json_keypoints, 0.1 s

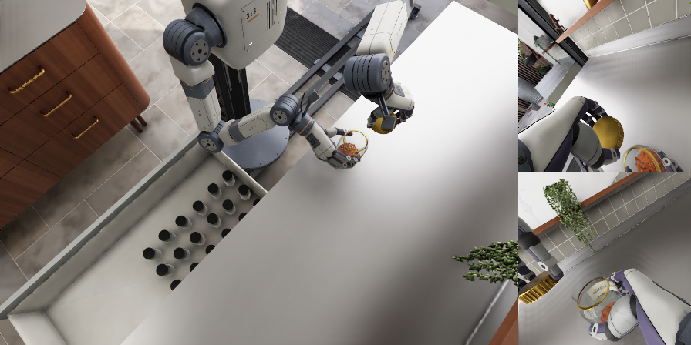R 553 -81 973, 60 68 -41, 75 -66 0, 70, tips 15 5 125, 20 91 126, 3 91 125, -13 91 121, -28 88 110. L 582 -24 1078, 0 0 -100, -59 -81 0, 59, tips 16 -9 125, 21 -82 126, 4 -84 126, -13 -77 121, -28 -78 109. Camera 623 -508 1750, -26 23 -94, 73 68 -4
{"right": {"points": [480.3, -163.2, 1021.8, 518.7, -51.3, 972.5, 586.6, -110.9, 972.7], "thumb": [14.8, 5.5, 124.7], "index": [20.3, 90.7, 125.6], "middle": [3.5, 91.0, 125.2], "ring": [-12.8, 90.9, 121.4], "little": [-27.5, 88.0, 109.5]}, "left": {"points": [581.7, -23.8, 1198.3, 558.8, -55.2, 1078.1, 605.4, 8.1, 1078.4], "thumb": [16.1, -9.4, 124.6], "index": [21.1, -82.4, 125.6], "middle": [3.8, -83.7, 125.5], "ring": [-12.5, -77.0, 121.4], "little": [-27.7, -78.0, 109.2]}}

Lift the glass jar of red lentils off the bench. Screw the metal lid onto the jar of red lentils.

{"right": {"points": [488.3, -125.8, 1009.9, 529.6, -17.6, 960.6, 587.7, -66.2, 960.9], "thumb": [16.7, 51.5, 114.7], "index": [20.0, 65.5, 123.7], "middle": [4.0, 78.1, 124.1], "ring": [-12.3, 84.0, 121.4], "little": [-27.5, 87.8, 109.5]}, "left": {"points": [568.4, -33.3, 1186.6, 550.5, -59.4, 1066.5, 587.1, -6.8, 1066.7], "thumb": [18.4, -53.3, 113.0], "index": [20.1, -55.9, 120.6], "middle": [4.6, -67.2, 122.4], "ring": [-12.4, -72.0, 120.6], "little": [-27.7, -78.2, 109.3]}}
